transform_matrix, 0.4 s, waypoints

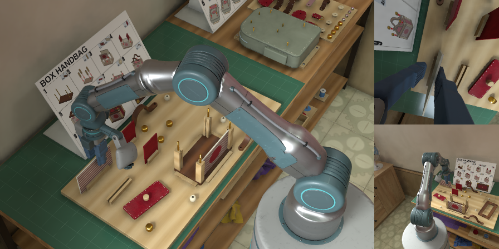R 612 262 89, 0 0 -100, -99 -16 0, 24. Camera -260 774 1404, 45 -46 -76, -71 -70 0
matrix: 0.165 -0.986 0.002 0.612 -0.986 -0.165 -0.003 0.262 0.003 -0.002 -1.000 0.089; gripper: 0.024

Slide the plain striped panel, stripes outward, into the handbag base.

matrix: 0.165 -0.986 0.003 0.613 -0.986 -0.165 -0.001 0.262 0.002 -0.003 -1.000 0.087
